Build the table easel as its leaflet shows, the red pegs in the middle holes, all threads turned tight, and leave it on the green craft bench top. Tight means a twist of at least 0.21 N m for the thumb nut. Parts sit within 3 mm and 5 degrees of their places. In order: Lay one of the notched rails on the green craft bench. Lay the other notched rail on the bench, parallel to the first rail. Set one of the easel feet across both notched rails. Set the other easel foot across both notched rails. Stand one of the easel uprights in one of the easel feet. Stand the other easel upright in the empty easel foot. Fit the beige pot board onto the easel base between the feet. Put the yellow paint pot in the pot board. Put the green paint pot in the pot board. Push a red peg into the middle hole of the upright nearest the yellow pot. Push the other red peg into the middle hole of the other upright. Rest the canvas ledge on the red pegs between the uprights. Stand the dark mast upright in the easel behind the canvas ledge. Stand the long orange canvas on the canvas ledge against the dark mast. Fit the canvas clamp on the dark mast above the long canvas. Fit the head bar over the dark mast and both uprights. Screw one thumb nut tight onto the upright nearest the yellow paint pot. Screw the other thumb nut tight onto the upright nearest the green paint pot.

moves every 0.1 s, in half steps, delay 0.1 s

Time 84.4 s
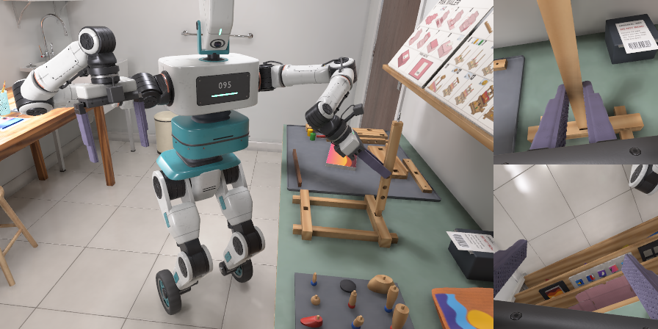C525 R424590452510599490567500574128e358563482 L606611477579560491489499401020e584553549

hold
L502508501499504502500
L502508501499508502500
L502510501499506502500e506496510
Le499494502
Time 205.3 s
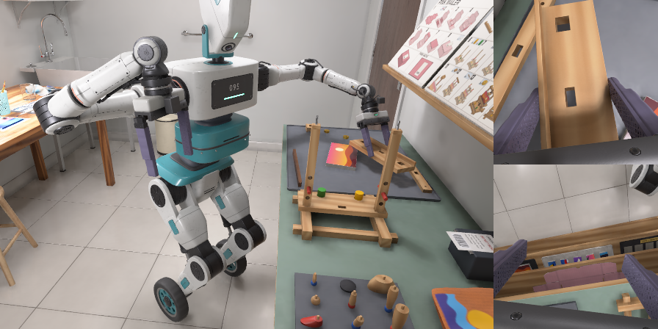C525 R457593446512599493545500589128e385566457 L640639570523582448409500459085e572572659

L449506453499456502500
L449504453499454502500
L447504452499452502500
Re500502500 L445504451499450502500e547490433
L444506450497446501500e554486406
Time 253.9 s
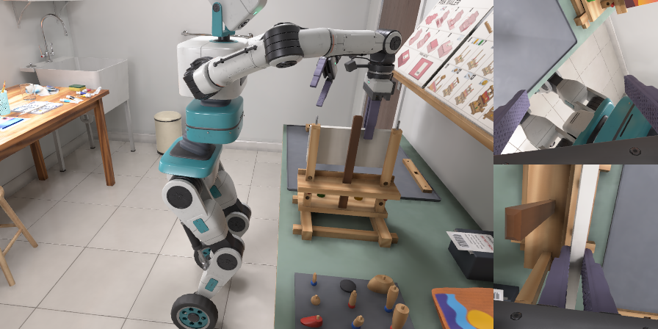C525 R593589492500600500511500599016e523523464 L571585589463571440464429439128e540537680

R499498474
R498502470
R497504473
R497504477
R498508486
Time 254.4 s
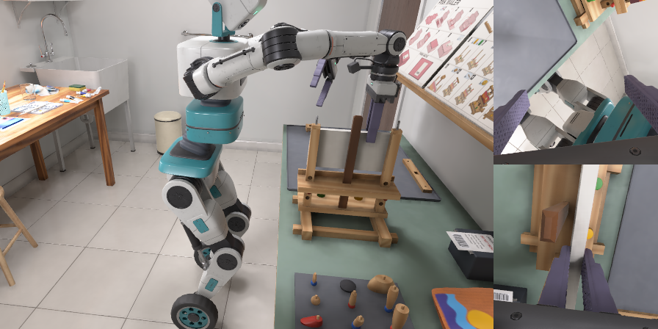C525 R592589485499600500511500599016e522524462 L571585589463571440464429439128e540537680

R499510494
R501510497
R499510498
R500510500
R500510500
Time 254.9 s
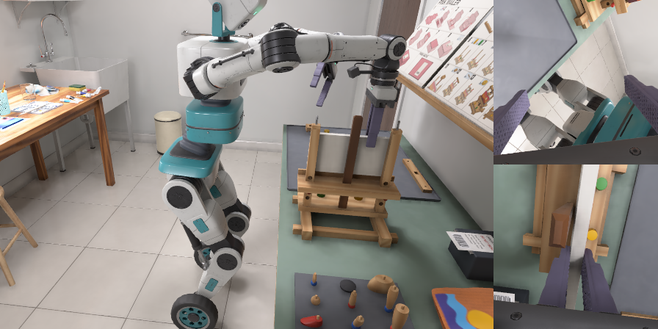C525 R592592483499600500511500599016e521526460 L571585589463571440464429439128e540537680

R500508500
R500508500
hold
hold
hold
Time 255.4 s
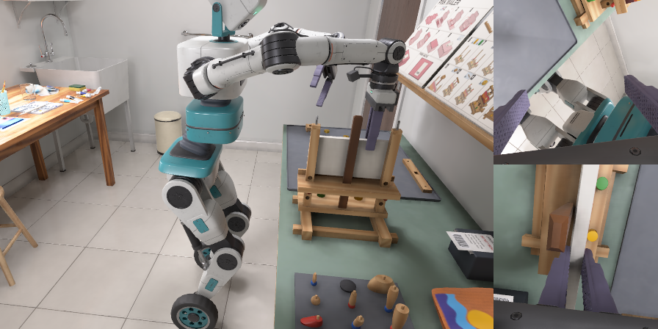C525 R592594483499600500511500599016e521526460 L571585589463571440464429439128e540537680

R500506500
R500514500
R498518501e503500501
R499514503
hold
hold
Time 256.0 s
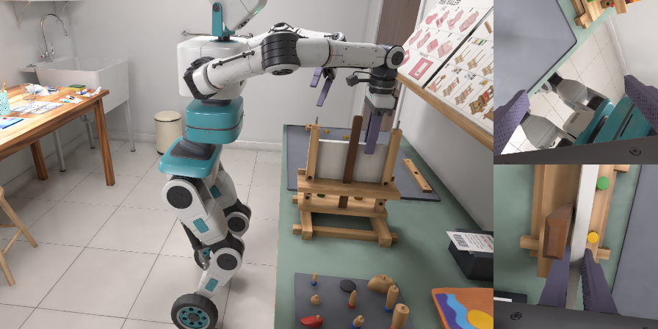C525 R592598483499600500511500599016e521527460 L571585589463571440464429439128e540537680

hold
R500500500500500500515 L503508516501504497500
R500498500 L504516533506510495500
R500484500 L507524550510516493500e501496497
R500468500 L510532561512522492500e501498497
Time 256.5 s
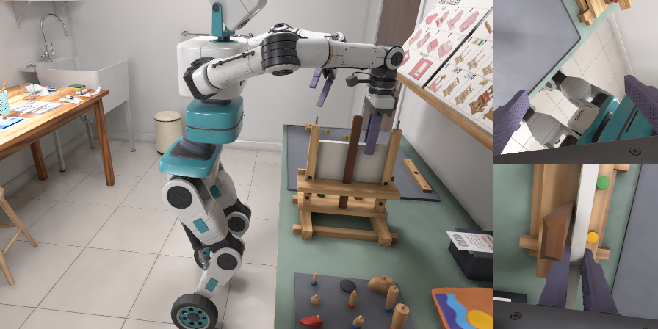C525 R592598483499600500511500599016e521527460 L572587593463573442460431439128e540537680

R500454500 L513540578515526489500e500502500
R500442500 L514548595518530486489e499502503
R500426500 L518552608518536481500e494504507
R498414501 L521556616519540478478e489510514
R493400499 L523558621520540476500e486508517
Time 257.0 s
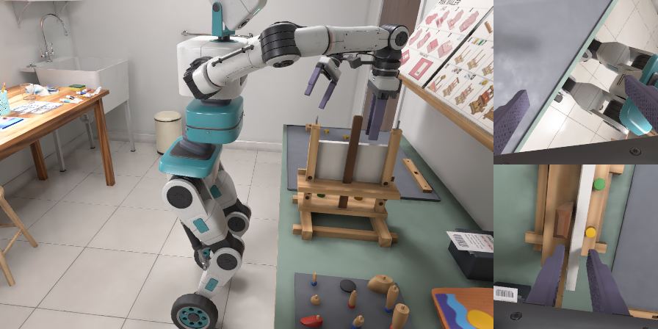C525 R592583483499600500511500599031e521522462 L576598616460584464437446445128e539538681

R482392493500498500500 L523560621517540475477e476510526
R451406484499494498500 L525558620515540474500e472514530
R422426478498490496500 L527558619514542472489e463518536
R403448469499490494500 L528556617511542471500e458518538
R395466466501488493500 L527556615508540470494e453524541
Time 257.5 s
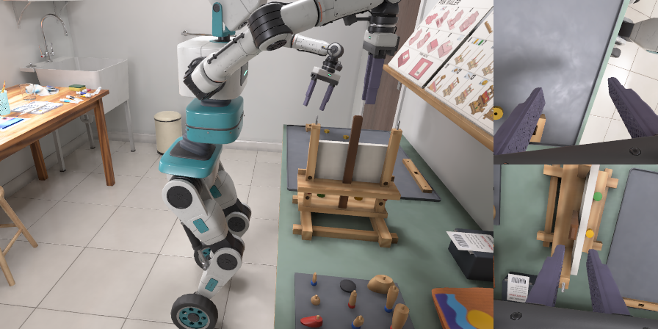C525 R582558480501600499507500600031e512513461 L582615650474596490409472469084e533542688

R390492466501486493500 L527554609505538472500e449522538
R391516467499486494500 L523550597504536474500
R396542468500488496500 L520546574502528479500
R403560469500490496500 L515544553501518487500
R414566475501490497500e422584454 L509540529501510493500
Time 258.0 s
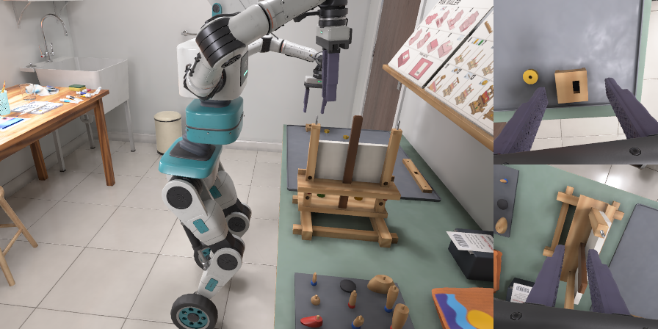C525 R553557471510600500495501600031e485523441 L589629677496600499400496501078e521548698

R427564478501492497500e431580467 L504532509
R439556481501492497500 L502518499501500497500
R452544486502494499500 L499506498
R465530489500496500500
R477520493
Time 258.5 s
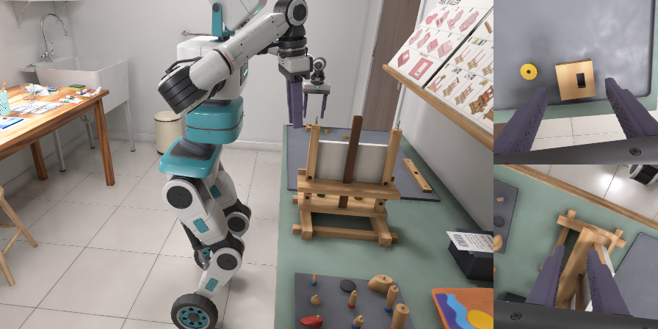C525 R534573465514599502487500599031e468545433 L590636681500600500400500506078e519550698

R488512497
hold
hold
hold
L501518502500502500508
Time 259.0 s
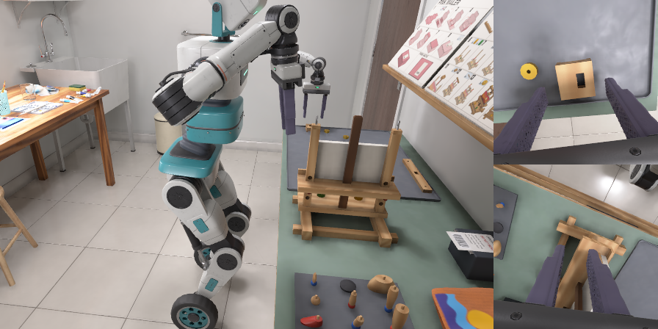C525 R530576464514599502486500599031e465549433 L590636681500600500400500505078e519550698

L501536502
L498544501
L498544501
L501540502500500500500
L500534500
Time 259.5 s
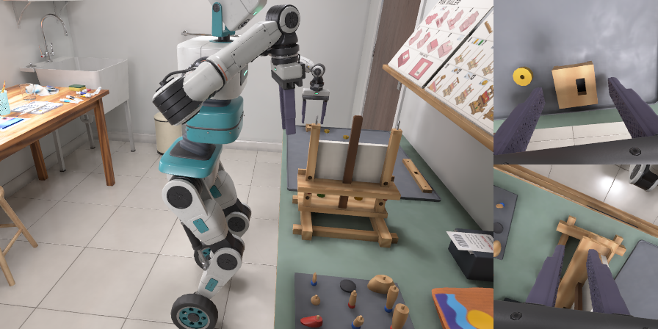C525 R530576464514599502486500599031e465549433 L590646681500600500400500506086e522552697

L500528500
L500520500
L500510500
hold
hold
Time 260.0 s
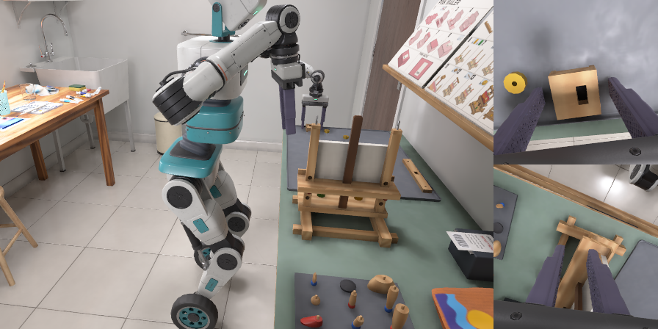C525 R530576464514599502486500599031e465549433 L590652681500600500400500506086e523554696

L500500500500500500460
L500500500500500500460
L500500500500500500460
hold
L500500500500500500460
L500500500500500500460
L500500500500500500490
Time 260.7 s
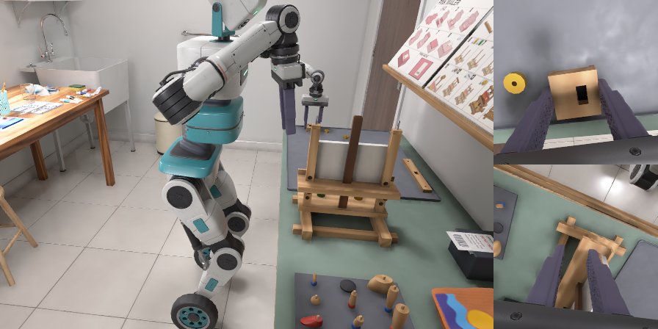C525 R530576464514599502486500599031e465549433 L590652681500600500400500506057e523554696

L500500500500500500490
L500500500500500500490
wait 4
L500484500
L500466500
L501450497500498500500
L502440490500492500500
L506436473500478500500
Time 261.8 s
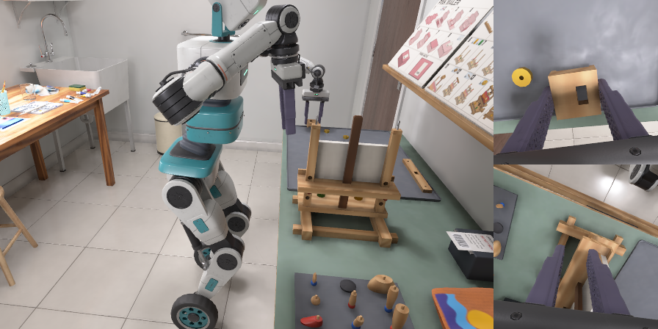C525 R530576464514599502486500599031e465549433 L590644681500600500400500505057e521552698

L510432454500462500500
L513430440501452502500
L514430433499446503500e525472482
L515430430498442501500e526468480
L515430430500440500500e527468477
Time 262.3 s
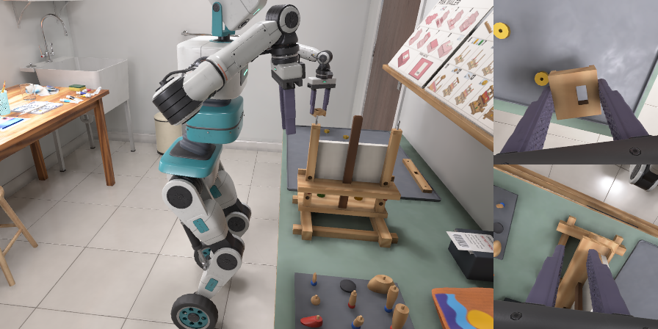C525 R530576464514599501486500599031e465549433 L593624666500600500407500464057e524547695

L515430430500440500500e531464471
L515430430500440500500
L515430430500440500500
L517428429500440500500
L517428429500440500500
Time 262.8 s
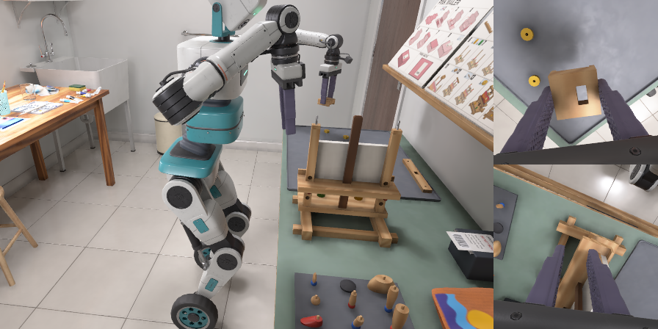C525 R530576464514599501486500599031e465549433 L598603645500600500446500416057e535535685

L515430430500442500500
L515430430498442501500
L515430430498440501500
L515430430499440498500e521454440
L515428430501440497500e519452435
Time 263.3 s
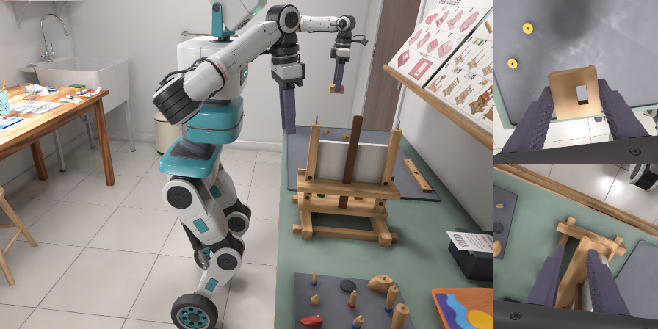C525 R530576464514599501486500599031e465549433 L602585627499600500494500400057e541526673

L515428430500442500500e519458430
L516430432500442500500
L515436436500444500500
L513442440500450500500
L510450449499460498500
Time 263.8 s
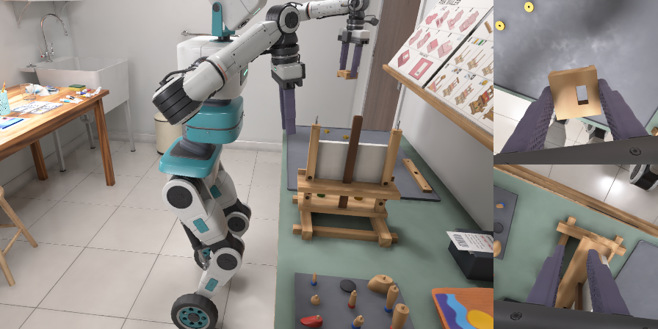C525 R530576464514599501486500599031e465549433 L606566608499600500547500412057e546515653

L507460462499468498500
L506472473500476500500
L504482480500484500500
L502492490500492500500
hold
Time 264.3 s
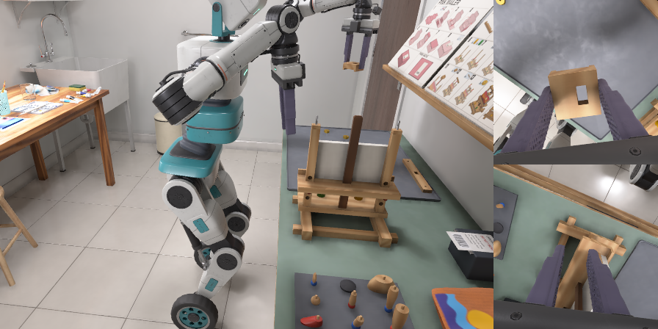C525 R530576464514599502486500599031e465549433 L607557599500600500567500426057e547512640

hold
B500500499
B500500494
B500500485
B500500474
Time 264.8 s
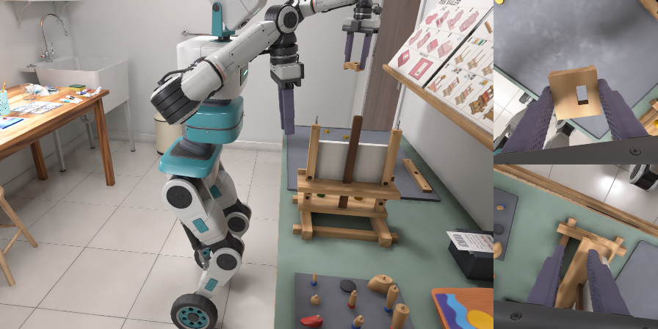C525 R529576464514599501488500599031e464549433 L608557598500600500567500425057e548512639

R499500498 L501498497 B500500464
B500500454
R499500498 L499500498 B500500446
L499500498 B500500439
R497500499 B500500433
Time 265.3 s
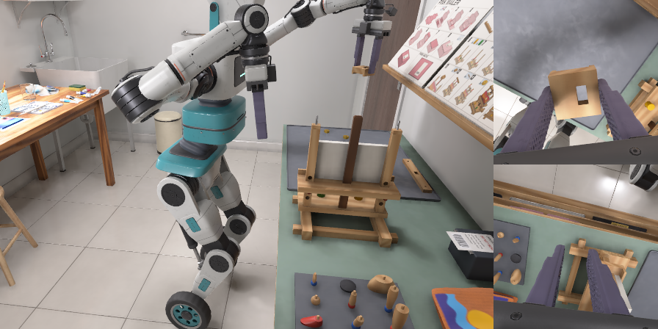C525 R510576454514599499504500600031e443549434 L610557573500600500553500415057e557512625

L500500497 B500500428
B500500425
B500500423
B500500423
B500500424
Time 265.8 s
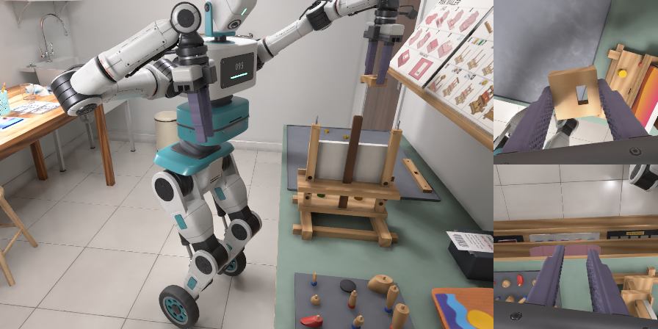C525 R474576446513599495532500595031e406549445 L604557531500600500527500404057e568512597

B500500427
B500500432
B500500438
B500500445
B500500454
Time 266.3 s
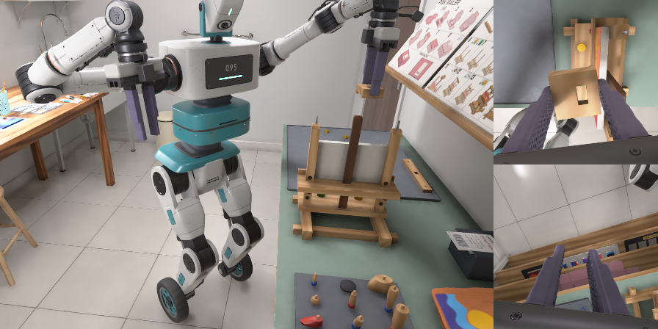C525 R441576448512599492556500583031e374550466 L589557496500600500501500400057e571512568

R502500501 L501500503 B500500463
B500500472
R503500499 B500500483
R503500499 L501500503 B500500493
hold
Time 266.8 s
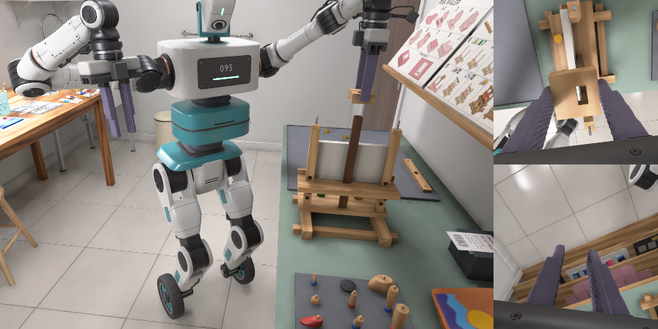C525 R428576451510599491565500576031e361549479 L580557483500600500490500401057e570512554

hold
hold
hold
L499512497
L499526497
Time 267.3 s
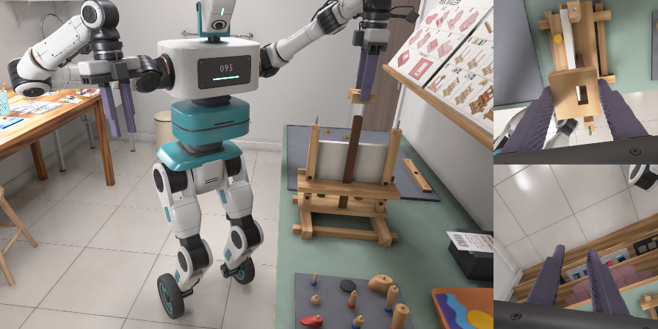C525 R428576451510599491565500576031e361549478 L580558483500600500490500401057e571512554

L499528496
L498524493500502500500
L497514495
hold
hold
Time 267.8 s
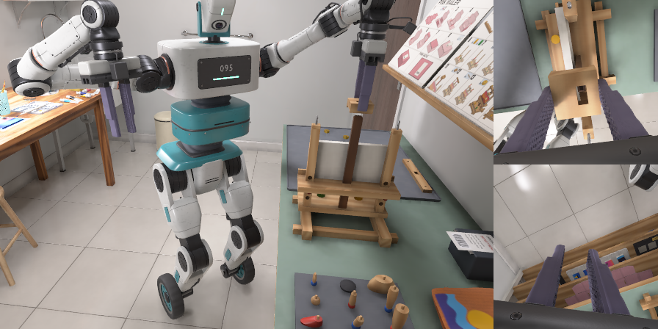C525 R428576451510599491565500576031e361549478 L580563482500600500489500401057e572514554

L502506501499498502500
L504512499499496502500
L503516499
L500514500
L500512500
L500510500
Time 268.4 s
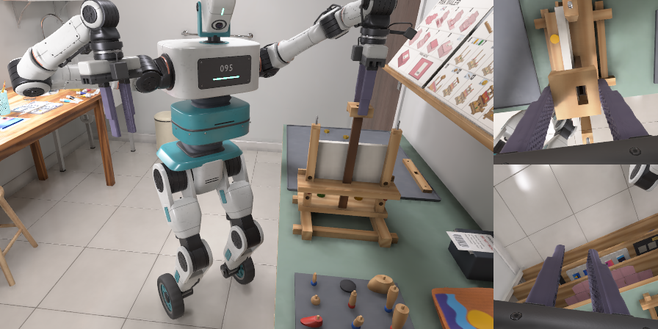C525 R428576451510599491565500576031e361549478 L580567481499600500490500400057e573515555

L500510500
L500508500
L500508500
L500510500
hold
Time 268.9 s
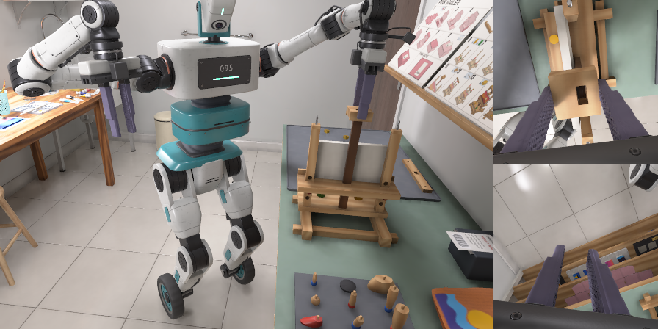C525 R428576451510599491565500576031e361549478 L580569481499600500490500400057e574516555

hold
L500500500
hold
L500502500
L500510500
L500522500
L500536500
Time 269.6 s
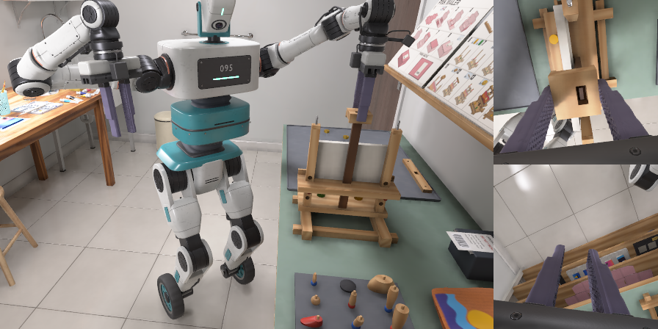C525 R428576451510599491565500576031e361549478 L580572481499600500490500400057e576517556

L499544502
L501548503
L500548500
L500542500
L500536500
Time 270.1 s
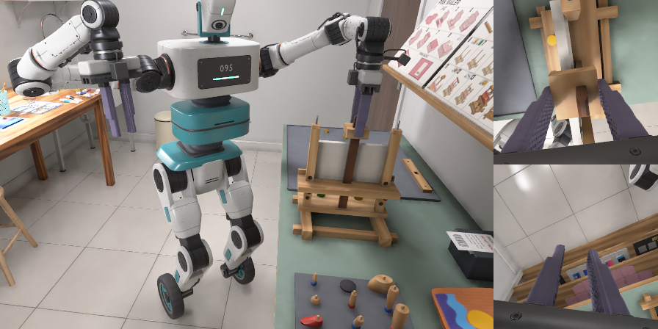C525 R428576451510599491565500576031e361549478 L580583482499600500490500400057e579520557

L500526500
L500516500
L500510500
L500508500
L500506500
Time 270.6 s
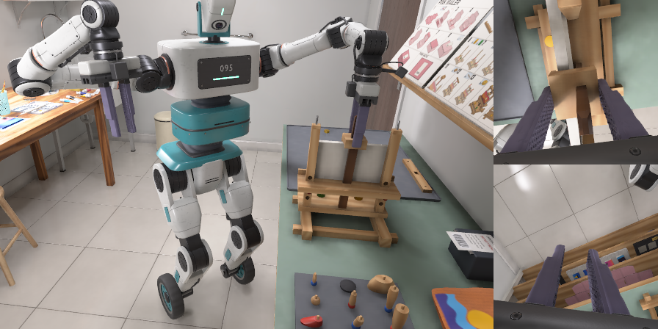C525 R428576451510599491565500576031e361549478 L580590482499600500490500400057e580523557

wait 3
L500498500500500500515
hold
hold
L500500500
hold
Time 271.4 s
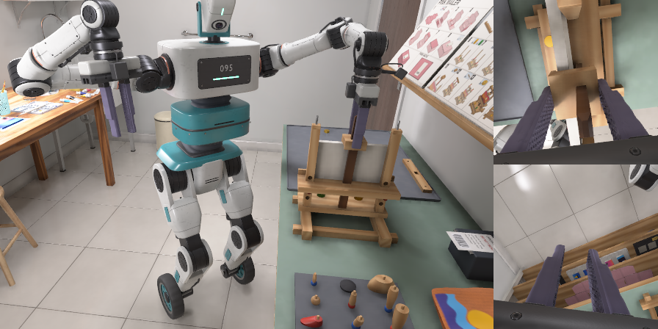C525 R428576451510599491565500576031e361549478 L580590482499600500490500400057e580523557

hold
L500492500
L500478500
L500460500
L498446499
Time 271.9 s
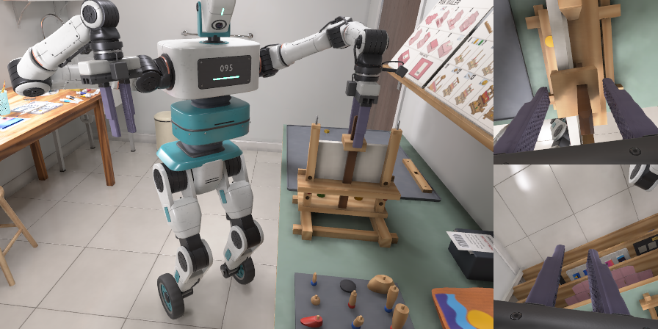C525 R428576451510599491565500576031e361549478 L580588482499600500490500400072e580522557

L498432499
L500420500
L505412512500502500500
L508414534501506498500e487460521
L516444564501510496500
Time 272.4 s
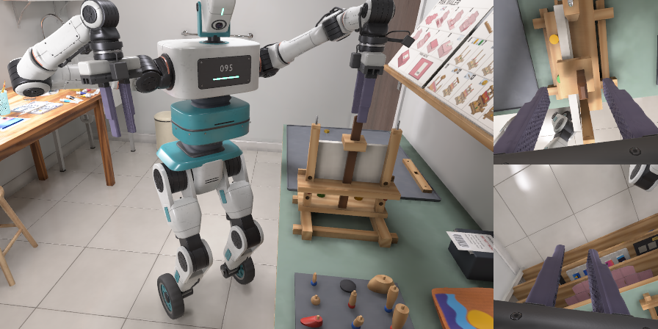C525 R428576451510599491565500576031e361549478 L580568482499600500490500401072e575516556

L523490593500516494500
L528522610498520493500
L528530616499520496500
L527530613499520496500
L527530613500522494500
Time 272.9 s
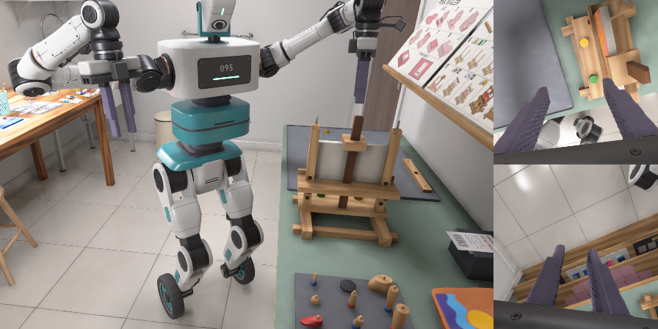C525 R428576451510599491565500576031e361549478 L587566511505600498473499404072e587515589

L528532616500520494500
L528532616499520496500
L529530614499520496500
L529530614500520494500
L526530609500520494500
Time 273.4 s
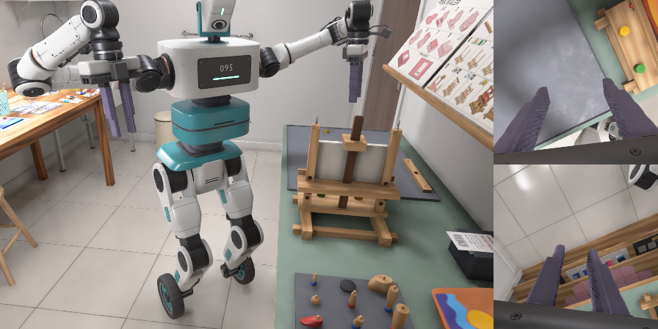C525 R428576451510599491565500576031e361549478 L594573539510599494456499410072e591529615

L524528602499518496500
L522522589501516496500
L520518571501512498500
L515514551501508498500
L509510537501506498500
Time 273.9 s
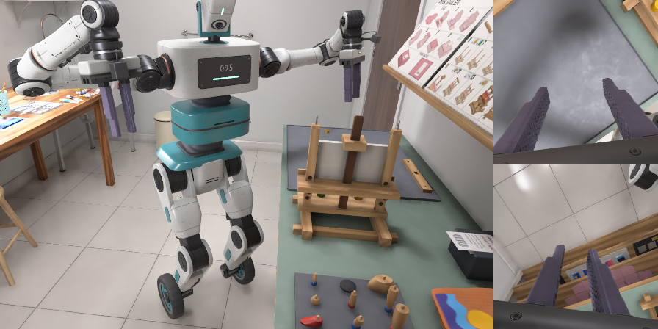C525 R428576451510599491565500576031e361549478 L601581566513599489441499419072e586555638

Re500502500 L507506525501504498500e488512519
L504502514
L501502504
hold
hold
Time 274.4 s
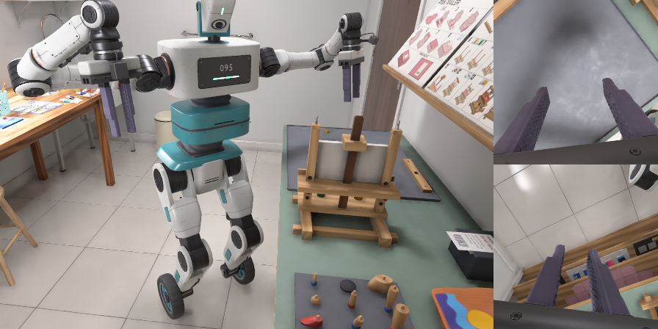C525 R428576451510599491565500576031e361549478 L602582571513598489439500421072e584556640

L500500500 B500500499
B500500492
B500500479
B500500464
R498500499 L499500498 B500500451
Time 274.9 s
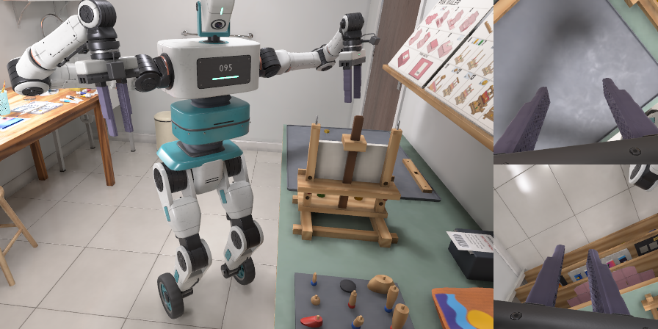C525 R424576452510599490567500574031e358549481 L602582567513599489437500422072e586556637

B500500441
R498500502 L500500498 B500500434
B500500431
L500500500500502500500 B500500431
B500500434
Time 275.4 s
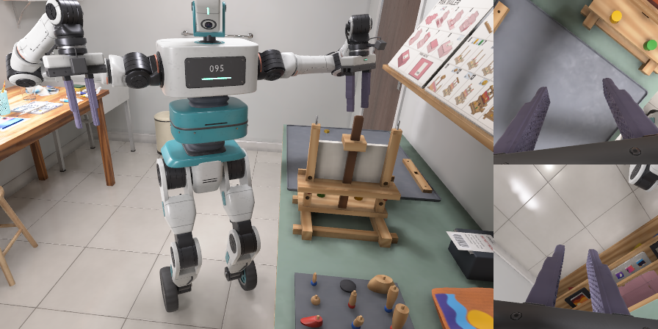C525 R395576466507599488584500555031e337549515 L596582531510599486419500441072e600556600

B500500441
B500500451
B500500463
R502500498 B500500477
L500500502
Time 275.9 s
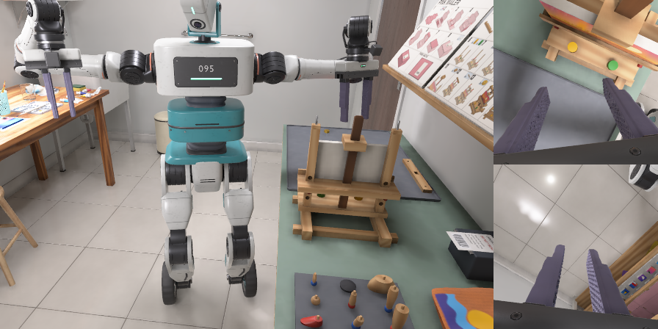C525 R376576481505599487593500538031e330549537 L586582507507599485409500458072e602556576

L503500504500498500500
R502500500 L502500502
hold
hold
hold
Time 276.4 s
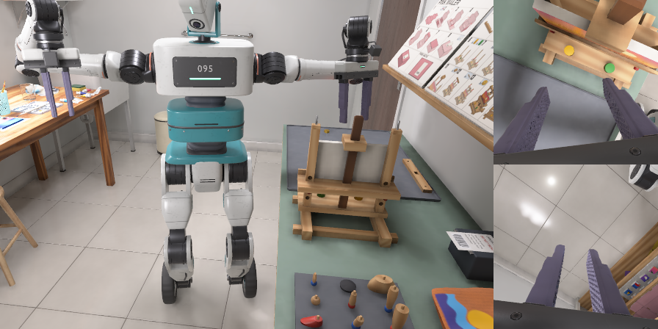C525 R376576481505599487593500537031e330549537 L586582507507599485409500458072e602556577

R500504500 L500504500
R500514500e500514500 L500514500e500514500
R500526500e500528500 L500526500e500528500
R500536500e500538500 L500536500e500538500
R500544500e500544502 L500546500e500542502
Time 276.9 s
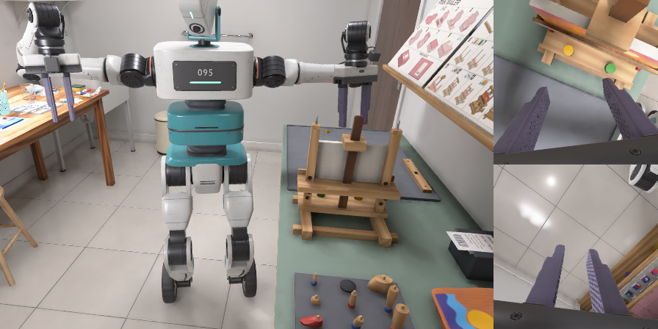C525 R376580481505599487593500537031e330552537 L586586507507599485409500458072e602559577

R500554500e499550504 L500556500e499548504
R500550500e500546502 L500550500e500546502
R500544500e500544500 L500542500e500544500
R500542500e500542500 L500540500e500542498
R500542500e500542500 L500540500e500540500
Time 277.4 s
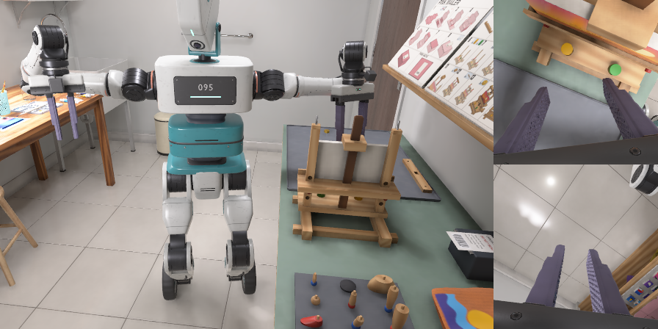C525 R376595481505599487593500537031e330567537 L586601507507599485409500458072e602574577

R500540500e500540500 L500540500e500540500
R500538500e500540500 L500540500e500540498
R500538500e500540500 L500540500e500540498
R500542500e500542500 L500542500e500542500
R500542500e500542500 L500540500e500542500
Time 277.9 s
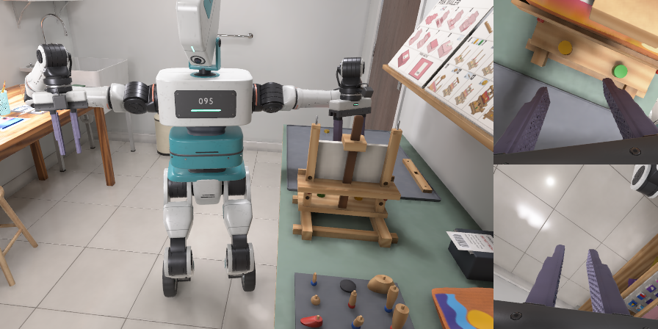C525 R376605481505599487593500537031e330576537 L586611507507599485409500458072e602583577

R500540500e500540500 L500538500e500540498
R500532500e502536498 L500532500e501536496
R500522500e501528496 L500524500e501530494
R500510500
L500502500
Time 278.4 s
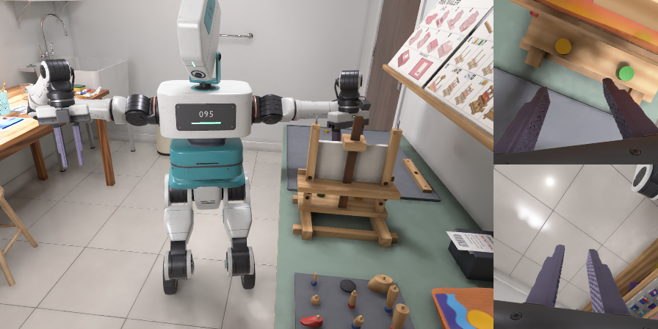C525 R376614481505599487593500537031e330587537 L586620507507599485409500458072e602594577

hold
hold
hold
L507508515498506500493
L517518536496512499486
